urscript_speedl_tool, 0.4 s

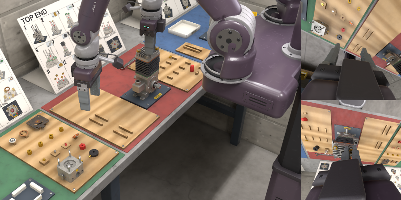R 12 700 1235, 0 100 0, -27 0 -96, 12. L -165 737 998, 0 100 0, 26 0 97, 68. Base. Camera 1771, 1 59 80, 100 -2 0

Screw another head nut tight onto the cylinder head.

speedl(in_tool([-0.003, 0.004, 0.016, 0.01, 0.01, 0.76]), a=5) # right
rq_move(255) # right
speedl(in_tool([0.000, 0.000, 0.000, 0.00, 0.00, 0.00]), a=5) # left
rq_move(71) # left
set_base([0.000, 0.000, 0.000])
